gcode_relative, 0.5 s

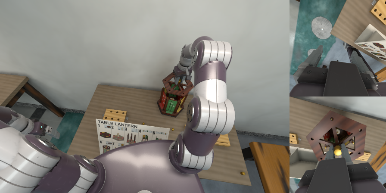R 482 -337 319, 2 0 -100, 5 -100 0, 25. L 280 419 311, -1 -1 -100, 0 -100 1, 94. Base. Camera 13 -15 920, 55 -12 -83, -21 -98 0

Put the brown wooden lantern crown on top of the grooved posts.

T1 G91 G1 X3.4 Y0.1 Z-42.2 A0.0 B0.1 C0.5 S0.0
